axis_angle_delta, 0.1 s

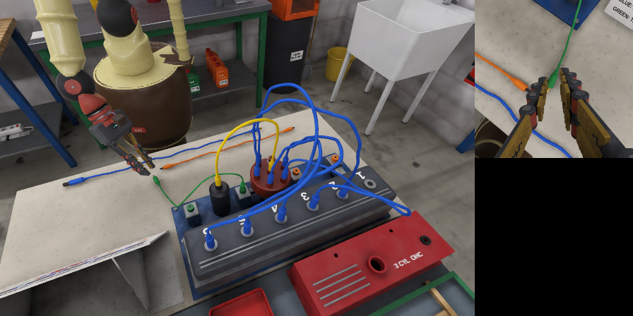R 484 140 73, 23 43 -87, 88 -47 1, 19. Base. Camera 949 444 659, -65 -3 -76, -2 100 -2

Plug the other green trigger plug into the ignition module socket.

position: -0.2 0.1 -0.2; rotation: -0.17 0.09 -0.98 5.6
base: 0.0 0.0 0.0
